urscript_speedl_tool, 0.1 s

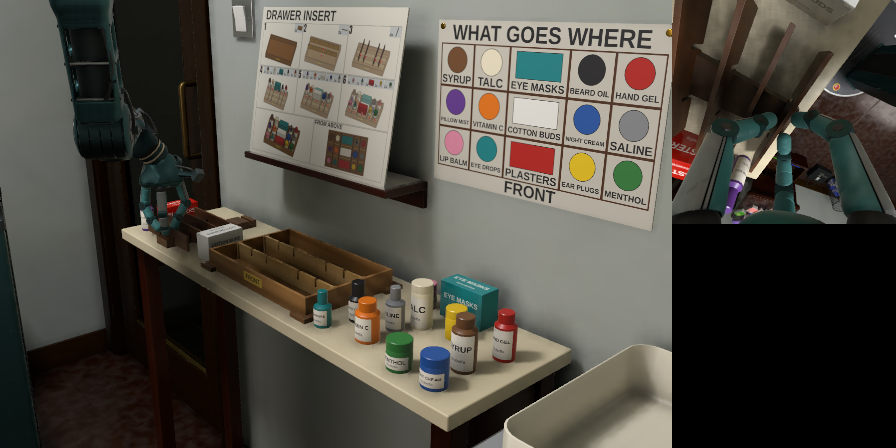R -378 471 1463, 0 100 0, -77 0 -64, 21, tips 0 -19 152, 16 9 153, -17 10 153. Base. Camera 1335, 0 31 95, 100 1 0

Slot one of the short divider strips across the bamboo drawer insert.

speedl(in_tool([0.000, 0.000, 0.000, 0.00, 0.00, 0.00]), a=5)
rq_move(218)
set_thumb([0.000, 0.000, 0.000])
set_index([0.000, 0.000, 0.000])
set_middle([0.000, 0.000, 0.000])
set_base([0.000, 0.000, 0.00])
